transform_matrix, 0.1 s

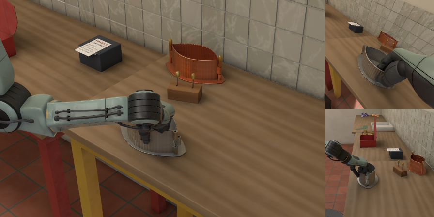R 468 -101 54, -5 24 -97, 72 68 13, 0, tips 19 47 148, 30 64 150, 8 63 149, -13 51 67. Camera 45 -1173 928, 33 76 -56, 91 -42 -3
matrix: -0.687 0.725 -0.052 0.468 0.696 0.677 0.239 -0.101 0.208 0.128 -0.970 0.054; gripper: 0.000; thumb: 0.019 0.047 0.148; index: 0.030 0.064 0.150; middle: 0.008 0.063 0.149; ring: -0.013 0.051 0.067

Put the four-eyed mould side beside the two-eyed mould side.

matrix: -0.687 0.725 -0.053 0.475 0.696 0.677 0.241 -0.097 0.210 0.129 -0.969 0.053; thumb: 0.020 0.065 0.141; index: 0.029 0.055 0.146; middle: 0.007 0.053 0.144
